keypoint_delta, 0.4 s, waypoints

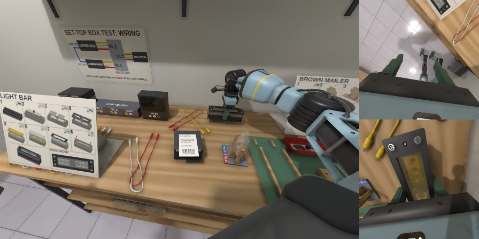R 256 410 551, -2 100 -1, 15 1 99, 56. L -345 212 58, 1 100 0, 93 0 36, 80. Base. Head -21 39. Camera 472, 0 63 77, 100 0 0

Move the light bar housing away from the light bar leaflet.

R502529501506501539494500461 L500500499
